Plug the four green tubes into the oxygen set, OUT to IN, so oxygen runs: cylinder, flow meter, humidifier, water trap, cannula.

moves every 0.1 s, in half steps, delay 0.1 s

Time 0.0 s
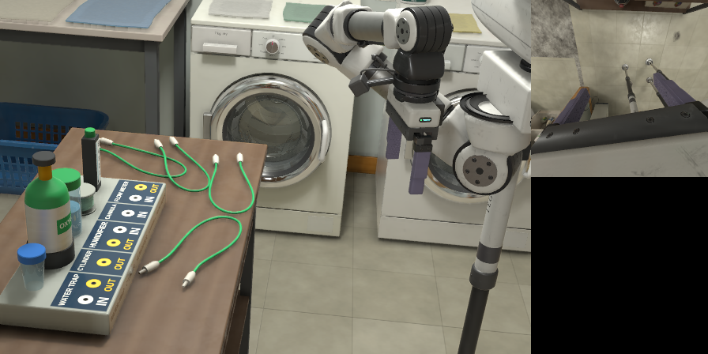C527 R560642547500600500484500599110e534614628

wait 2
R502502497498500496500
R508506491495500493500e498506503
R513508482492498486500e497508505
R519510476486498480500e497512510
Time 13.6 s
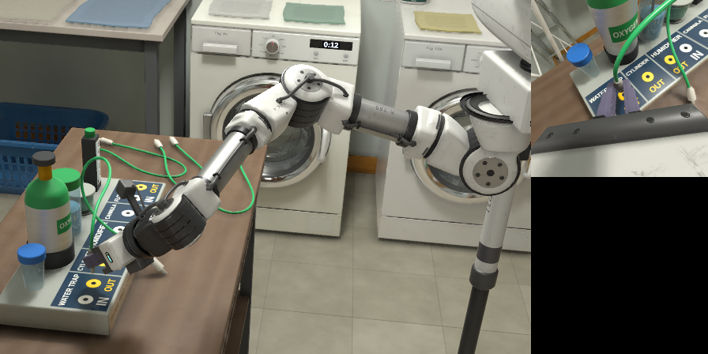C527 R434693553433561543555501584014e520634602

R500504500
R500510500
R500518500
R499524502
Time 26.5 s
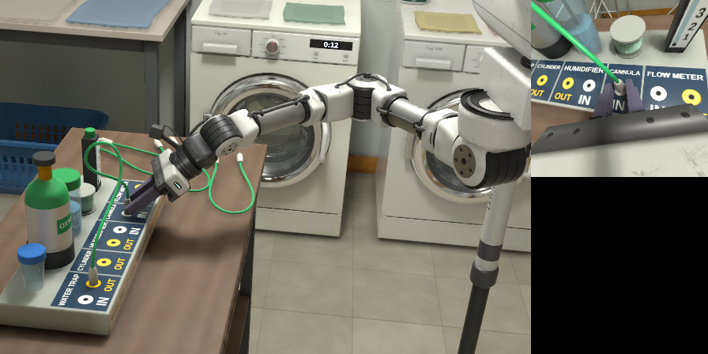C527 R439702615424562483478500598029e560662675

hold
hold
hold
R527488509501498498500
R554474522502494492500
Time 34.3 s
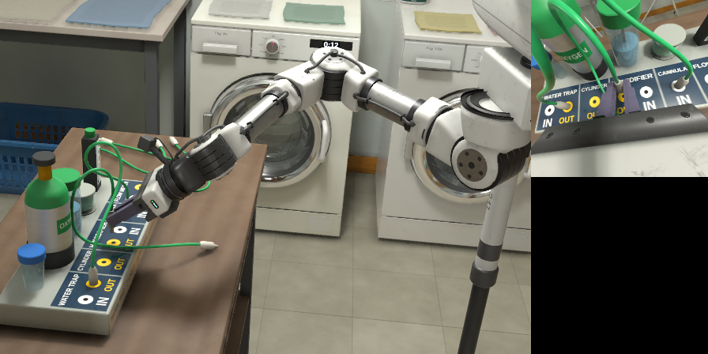C527 R436692587421560506509502600014e538642654

R503508499501500498500
R503516499503500499500
R503522499
R501522498503500499500
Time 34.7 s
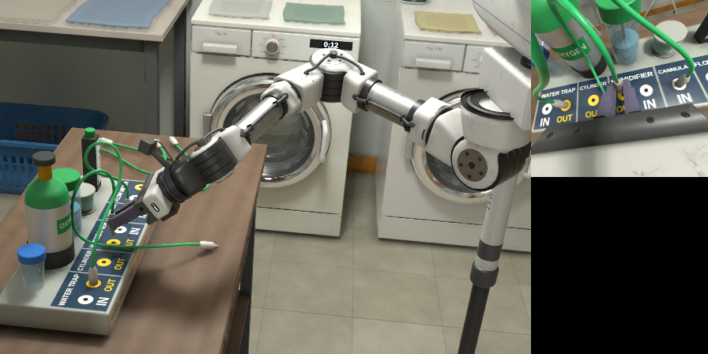C527 R437695587421561507509501600014e537643654

R500520500
R500516500
R500512500
R500510500
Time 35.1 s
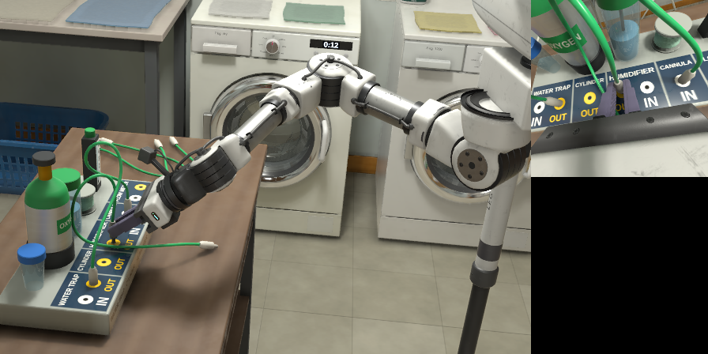C527 R437698587421561507509500600014e537645654

R500508500
hold
hold
R500512500e498498496
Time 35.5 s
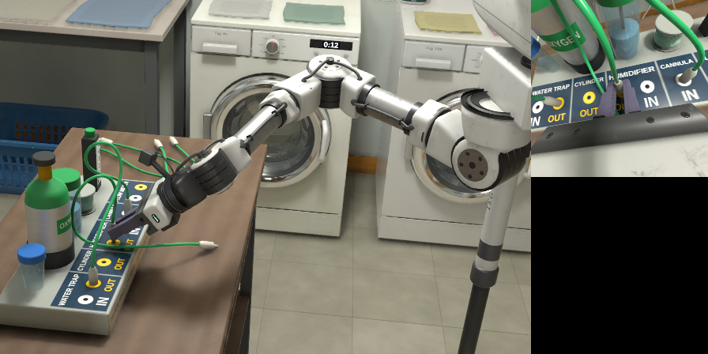C527 R437699587421560507509500600014e537646654

R502520501500500496500
R502526501
R502530501500500493500
R502534501
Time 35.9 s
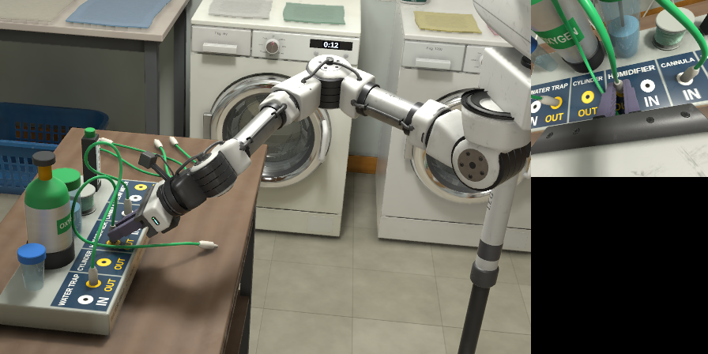C527 R437700587421560508509500600014e536646654

R502540501499500490500
R502540501
R502532501
R502524501500500493500
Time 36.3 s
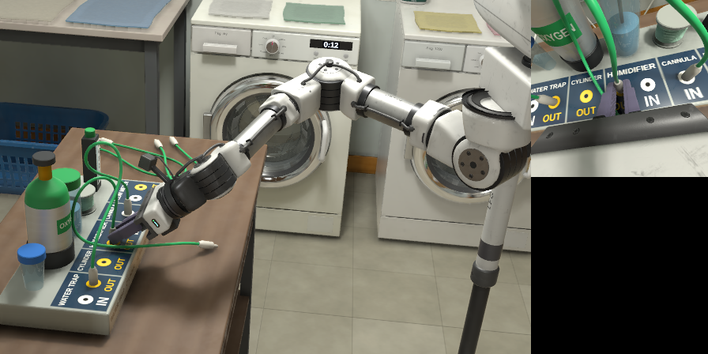C527 R437702587421561507509500600014e536648654

R500514500500500496500
R500506500501500498500e499492497
R500498500
R500496500
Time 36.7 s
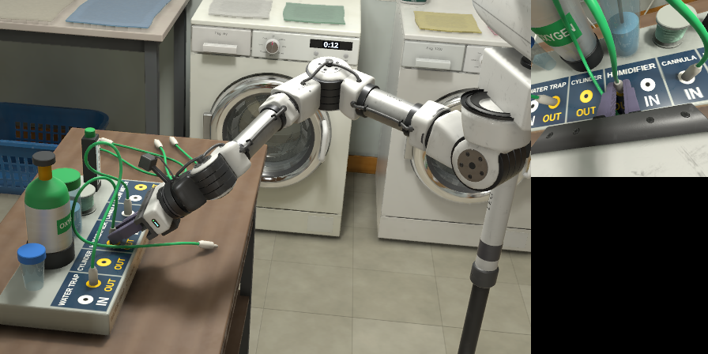C527 R437702587421561507509500600014e536647654

hold
hold
R501498498502500501520
hold
hold
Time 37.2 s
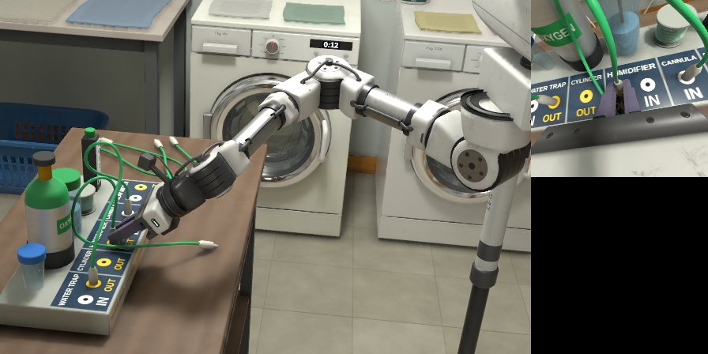C527 R437702587421561507509500600014e536647654

hold
R502500501500500500500
hold
hold
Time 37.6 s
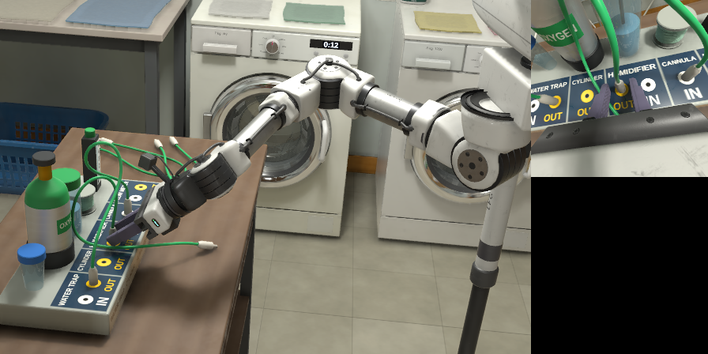C527 R437701587421561507509500600034e536646654

hold
R528488500499500497500
R557474501500496493500
R587464509499490478500e546448541
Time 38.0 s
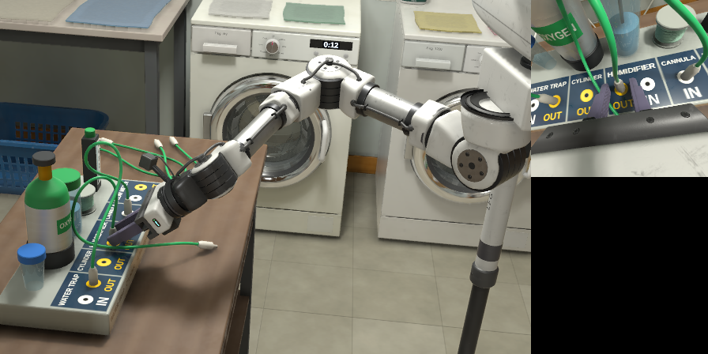C527 R438701587421561507509500600034e537646654

R602468520499482462500e562432548
R608478533501472443500
R605488543504466430500
R597492545508464426500
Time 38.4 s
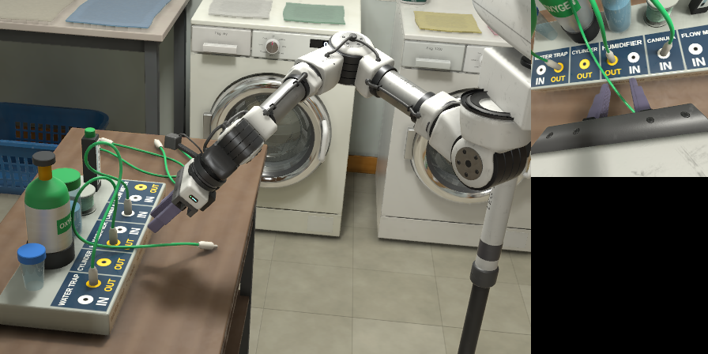C527 R458695591437578499497499600034e548635663

R589498545512462424500
R583506544516462426500
R574512541520464430500
R557526533521468440500
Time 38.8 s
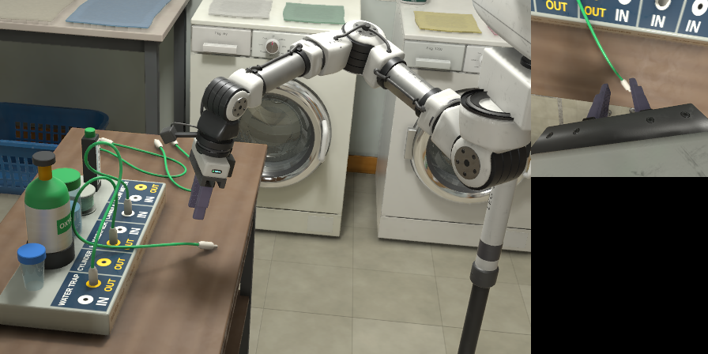C527 R476694600484599496471499596034e551631664

R536538521519474451500e454510459
R513550510514484469500
R496548500508492486500
R492532498
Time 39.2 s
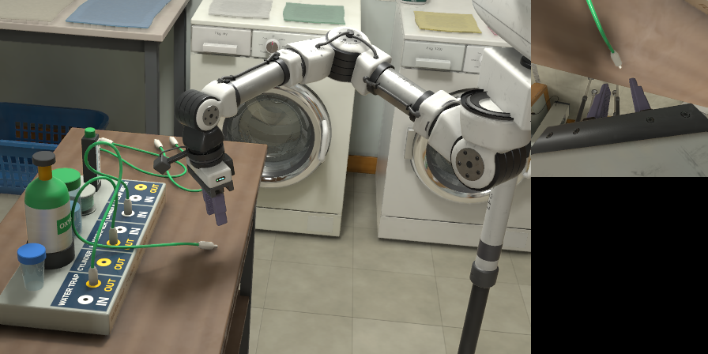C527 R484701605517598508454500589034e543634658

hold
hold
hold
R495510497501492498496
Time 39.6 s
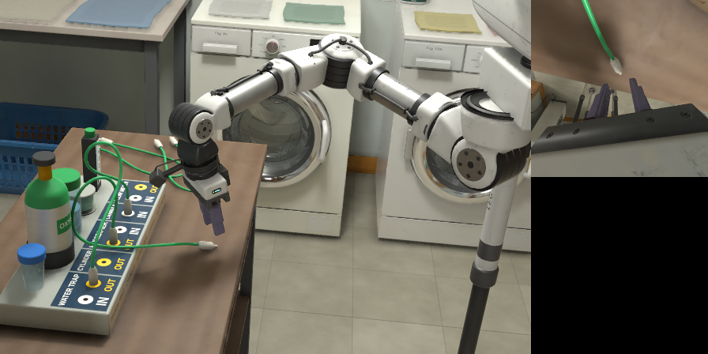C527 R483705604518598510453500588034e541636656

R489522496502486497500
R487528495502486497500
R488528493501490498500
R490524494501494498500
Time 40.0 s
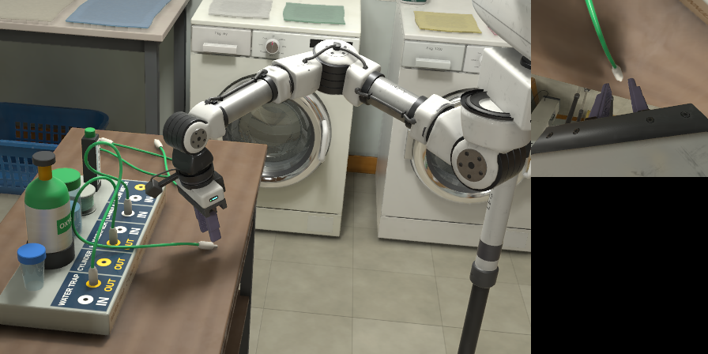C527 R481709604520597513446500584030e539638654

R491522495500496500500e490506489
R493518496
R495514497
hold
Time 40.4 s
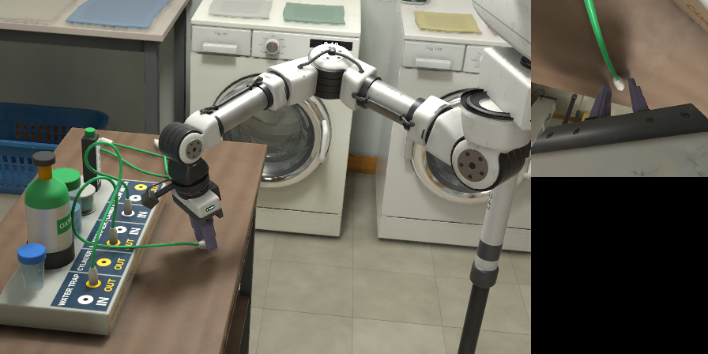C527 R479713602519597513444500583030e536640652

hold
hold
R500500500500500500470
R500500500
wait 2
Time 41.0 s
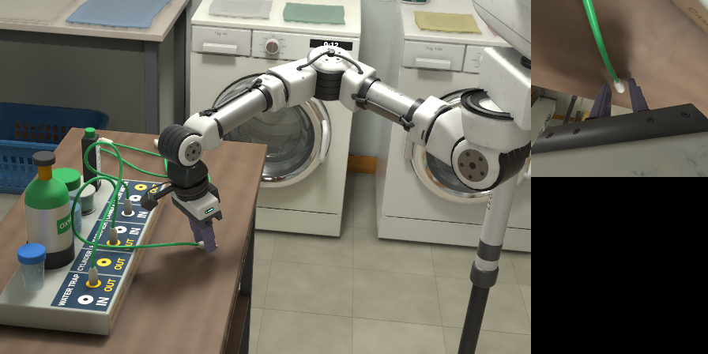C527 R479714602519597513444500583030e536641652

hold
hold
hold
hold
R511470502499500502500
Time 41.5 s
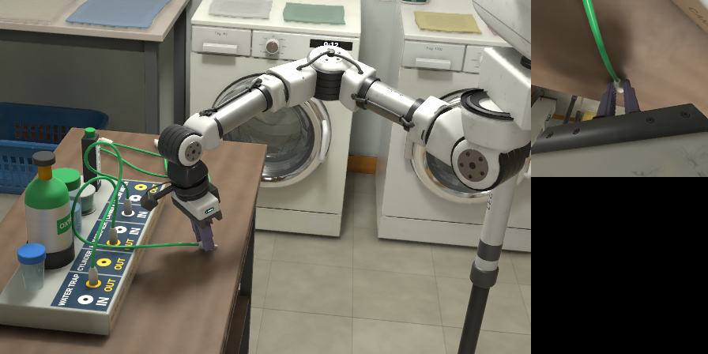C527 R479714602519597513444500583014e536641652

R524440502496500507500
R548422498487502518500
R574426488479502527500e592452577
R595432477475502534500
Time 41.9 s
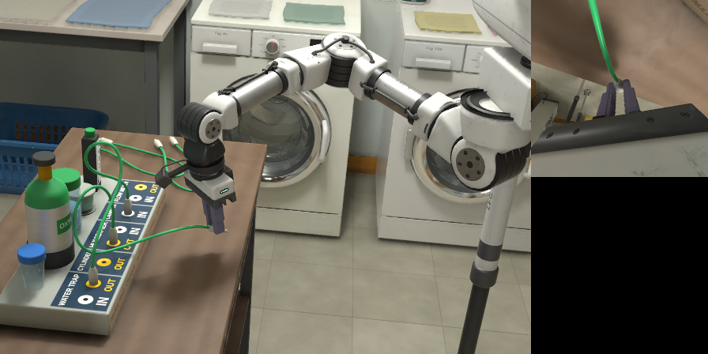C527 R486703602511599508445500583014e542636658

R602436464474504536500
R592440445473508538500
R574440425473516542500e577476535
R540446400474524545500e522494510
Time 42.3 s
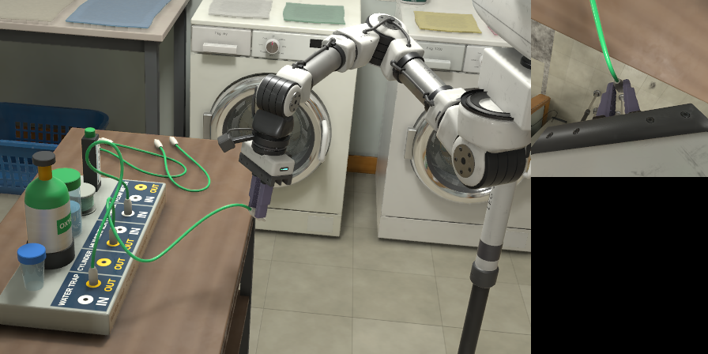C527 R505690593484598491448499585014e564629673

R502452385476532546500e466496478
R466462380479538543500e413506447
R443470383485540542500e386498417
R425476391489540538500e373512396
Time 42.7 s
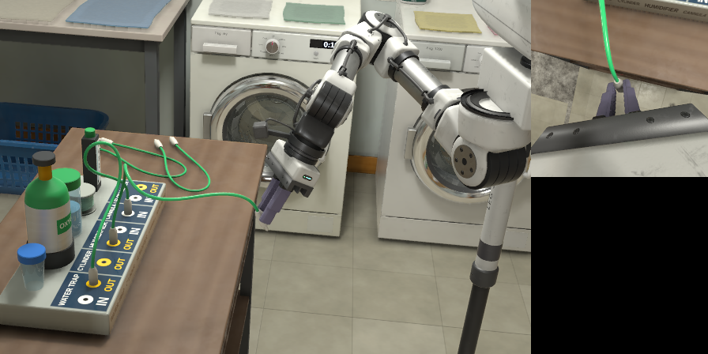C527 R504680571452586485470500595014e560627669

R409482403493540535500e384502381
R393490417496538530500e400510381
R386494429499534525500e413526387
R380502444501532519500e429534396
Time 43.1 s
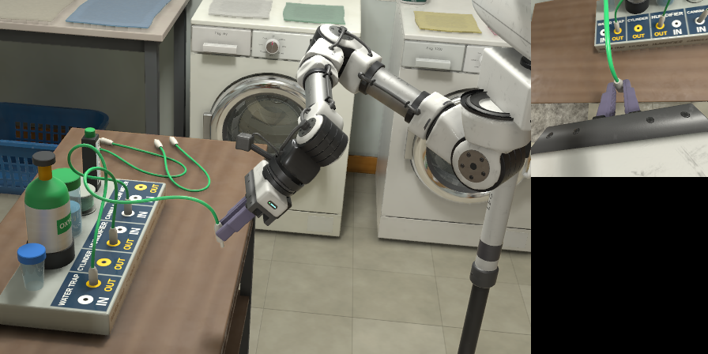C527 R485677552431573497496500600014e536628647

R374508454502530517500e446522402
R371512467501530514500e459516404
R370516473502528513500e465524410
R374522482504528509500e469528410
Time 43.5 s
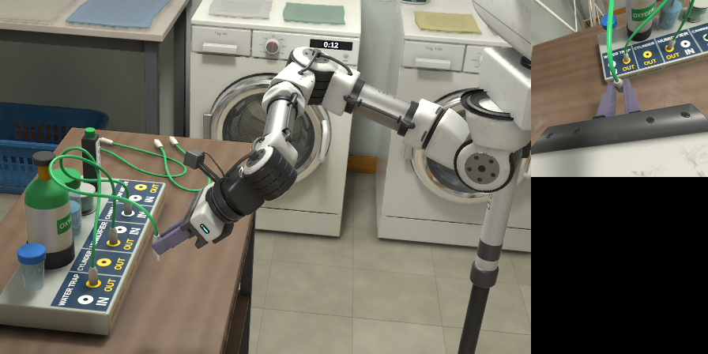C527 R460679543425565513518501598014e524633626

R381528490504526509500e474532413
R399538499503524506500e480538423
R419548504502520504500e487538439
R449554507501514503500
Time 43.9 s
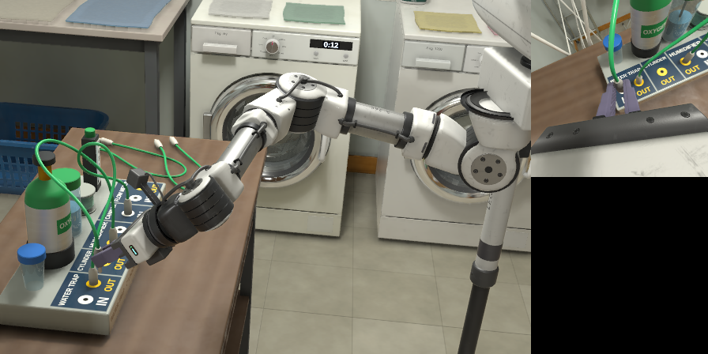C527 R438685540426562527535501594014e519640609

R473552507
R490536506502502501500
hold
hold
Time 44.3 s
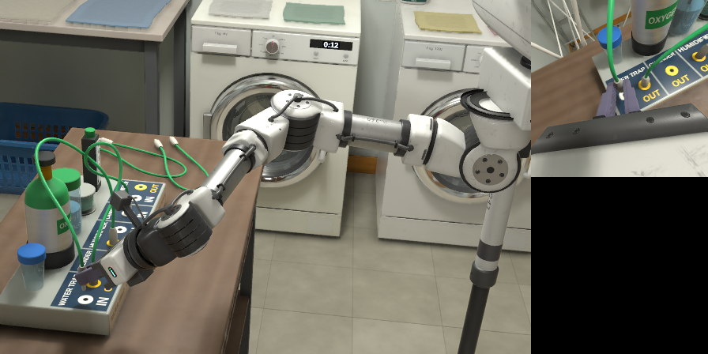C527 R433693541426560531539501592014e517646603

hold
hold
R499500502
R499500502
R499500502
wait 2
R502506501
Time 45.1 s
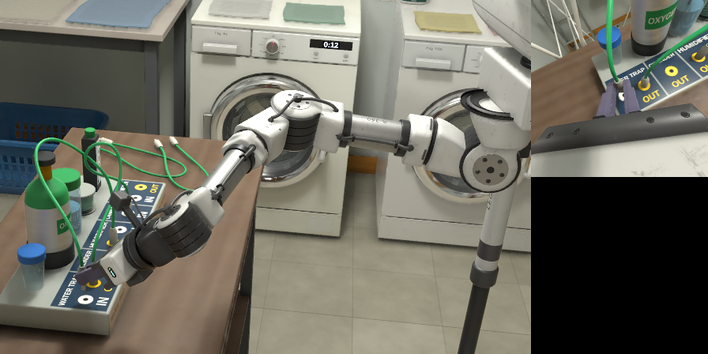C527 R433693541427560531539500592014e517647603

R503514502
R503522502
R502522501
R500520500
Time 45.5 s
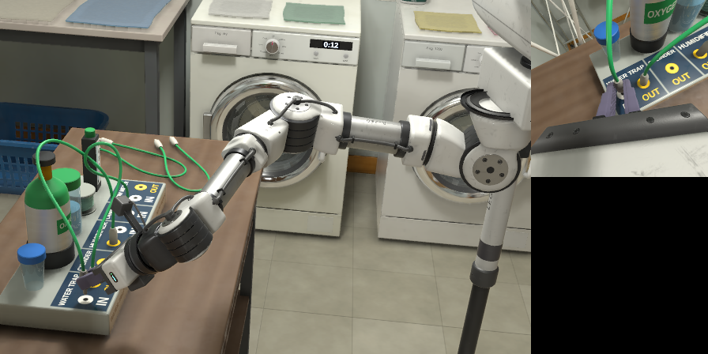C527 R433696542427560531539500592014e517648603

R500514500
R500512500
R500510500
R500508500
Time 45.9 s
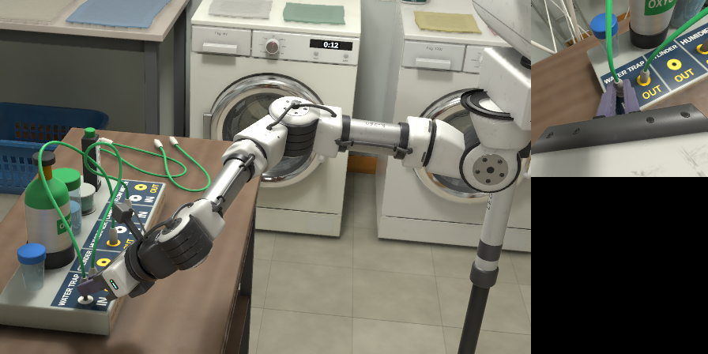C527 R433699542426560531539500592014e517650603

Re499498497
hold
hold
R500510500499500497500
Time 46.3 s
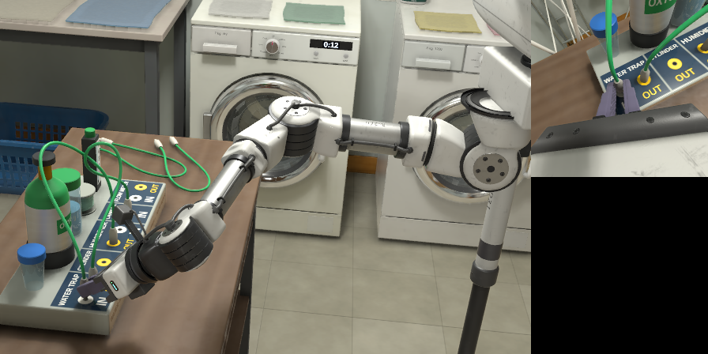C527 R433700542426560531539501592014e517650603

R500518500
R500526500499500495500
R500528500499500495500
R501532498497500494500
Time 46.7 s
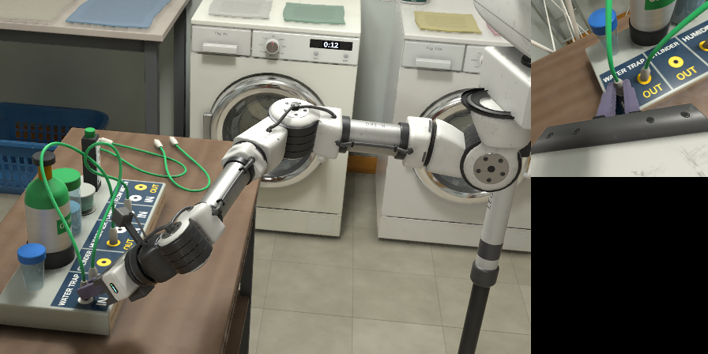C527 R433701542427561531539501592014e517651603

R501538498498500492500
R501534498
R501532498
R500524500499500495500
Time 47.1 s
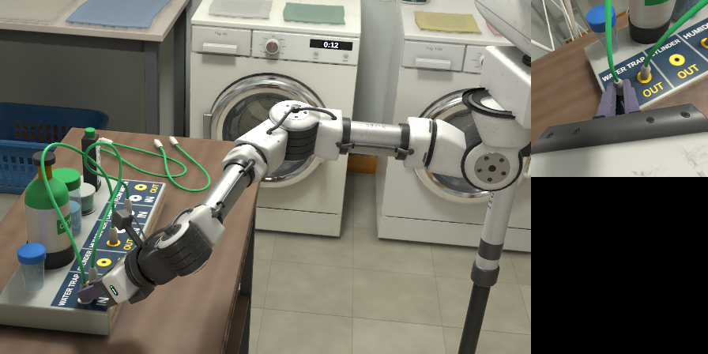C527 R433702542427561531539501592014e517652603

R500514500500500496500
R500506500502500497500
R500498500501500498500
R500496500
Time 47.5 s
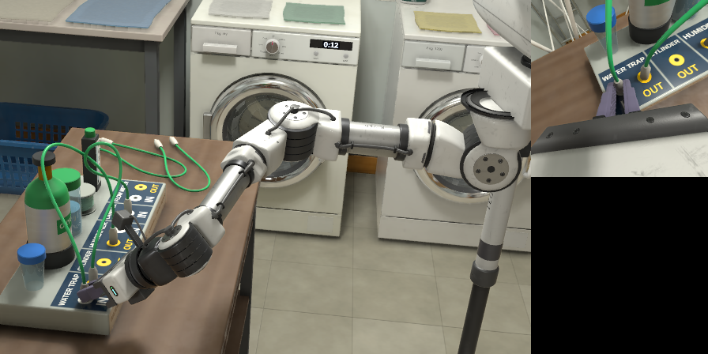C527 R433702542427560531540501592014e517652603

hold
hold
R500496500500500500520
hold
R501498498
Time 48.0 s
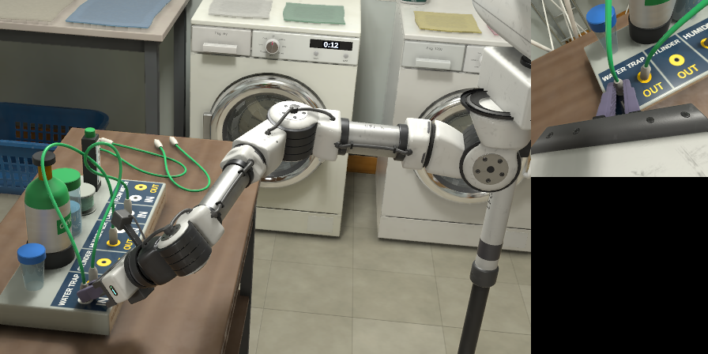C527 R433702542427561531540501592014e517652603

hold
hold
hold
hold
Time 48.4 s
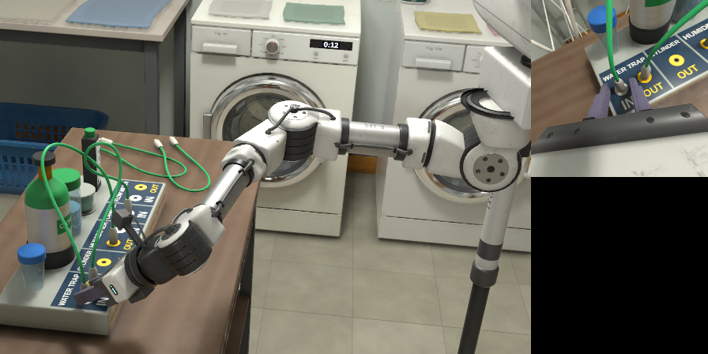C527 R433702541427561531540501592034e517652603

hold
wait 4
R527486497499494497500
R556474500498486492500
R572468528495470481500e517466602
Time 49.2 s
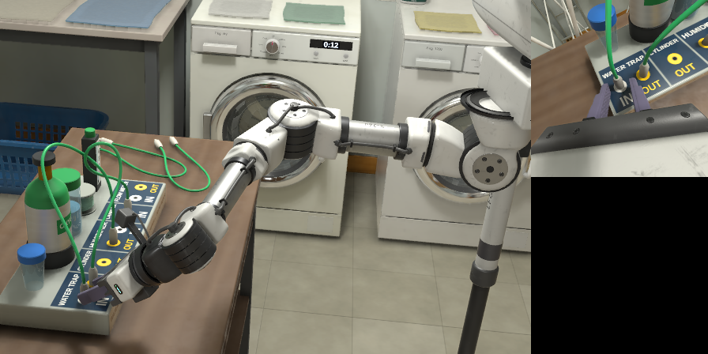C527 R437700541427562529537501593034e517651604

R569476564494456471500e534464647
R557484596493446464500e554474673
R544490611496444463500e566488661
R528492618499446462500e570496638
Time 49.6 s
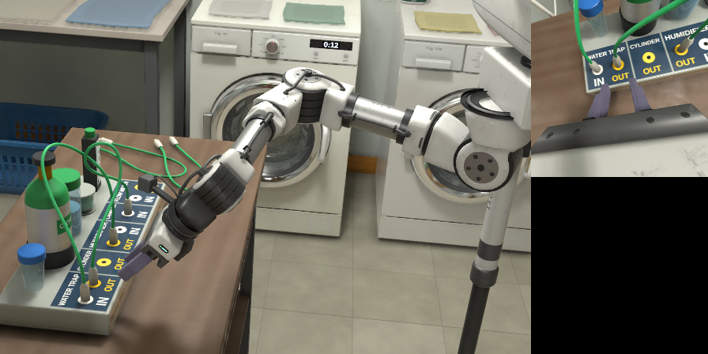C527 R449695555435576504506500600034e523645630

R519494622502448464500e567502611
R511496627506450466500e561508589
R508496630508452467500e551508567
R505496630511454469500e537506545
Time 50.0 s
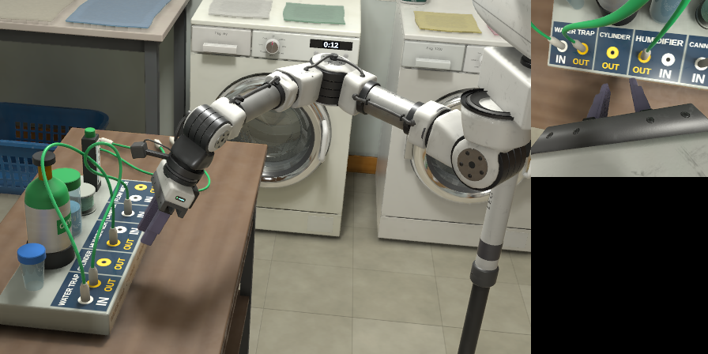C527 R453694580456589487471500596034e537645654

R504496632513454470500e525504529
R503498634517454471500e514502515
R501496633519452472500e503494502
R501496633522450474500e495488493
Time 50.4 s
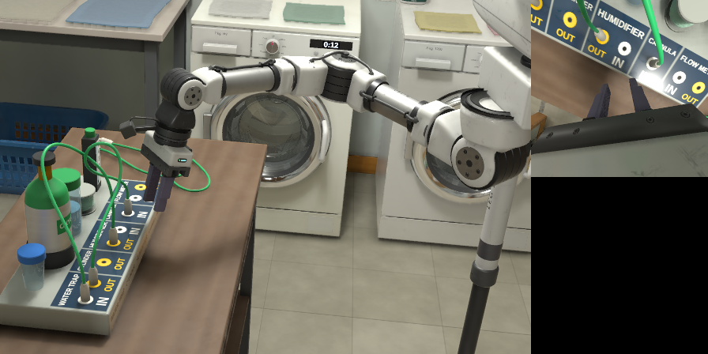C527 R454693607480597485442500581034e543646661

R500498634525450477500e491484488
R501498637527450478500e490482485
R500498639530450480500e487484483
R497498640531450483500e488484484
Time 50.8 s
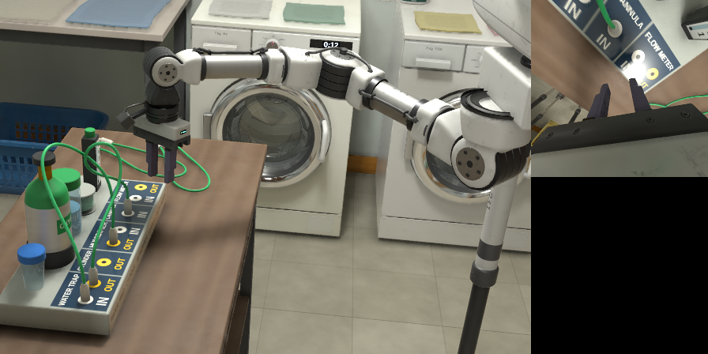C527 R454693634499600498417501556034e542644659

R497500640534450485500e493486489
R498500642535450488500e498490496
R495500643536450491500e505492503
R495502643535450495500e516492516
